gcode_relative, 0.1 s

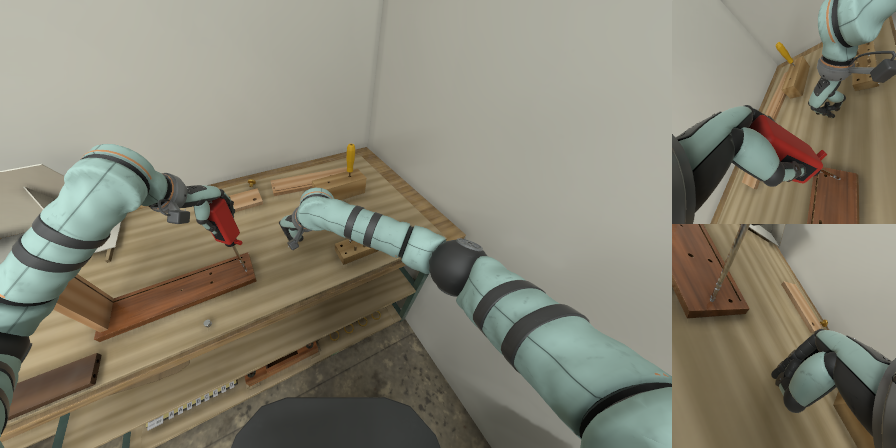R 539 123 73, 1 1 -100, 67 74 1, 0, tips 18 37 67, 15 41 105, 5 37 62. L 464 245 226, 0 -6 -100, -94 33 -2, 35, tips 12 -16 104, 15 -63 105, 2 -64 105. Base. Head 0 42. Camera 114 1 586, 69 0 -72, 0 -100 0

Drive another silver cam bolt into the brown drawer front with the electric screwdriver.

T2 G91 G1 X0.1 Y-0.2 Z-1.1 A0.0 B0.0 C0.0 S20.1
